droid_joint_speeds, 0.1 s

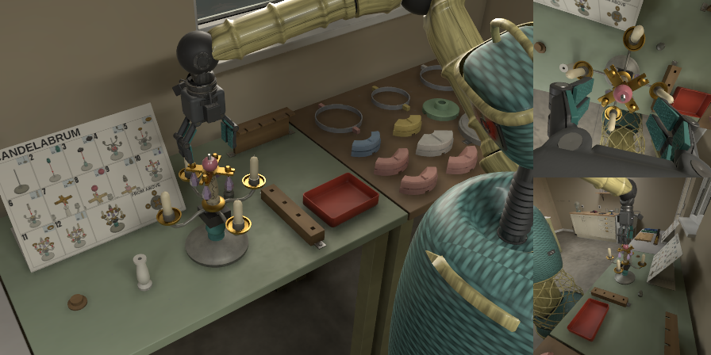R joints 131 18 61 94 -51 -77 74, 714 51 302, 0 -1 -100, -23 -97 1, 94. Torso joints 520. Camera -168 734 1062, 57 -56 -61, -71 -71 -1

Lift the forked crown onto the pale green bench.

[-0.15, 0.05, 0.02, 0.12, -0.18, 0.10, 0.11, 0.16, 0.020]
